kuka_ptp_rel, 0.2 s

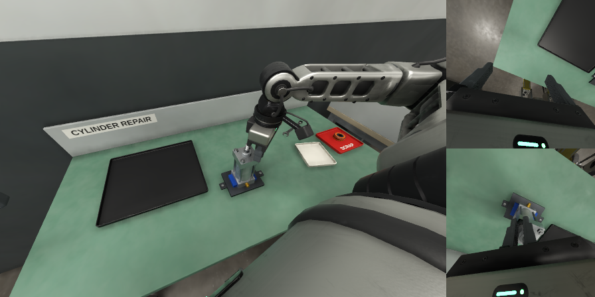R joints 106 81 -105 136 -87 89 28, 298 -292 155, 0 0 -100, -44 90 0, 12. L joints -31 133 36 111 123 -75 42, 395 257 253, 0 0 -100, 0 -100 0, 110. Torso joints 450. Base. Head -33 45. Camera 108 -44 476, 59 -39 -71, -54 -84 0

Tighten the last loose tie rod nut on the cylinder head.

R: PTP_REL {A1 3.15, A2 -0.47, A3 -3.54, A4 0.34, A5 0.08, A6 -0.81, A7 24.91}
R: GRIP(0.0)
L: PTP_REL {A1 -0.06, A2 -0.03, A3 -0.05, A4 0.06, A5 -0.08, A6 0.10, A7 0.03}
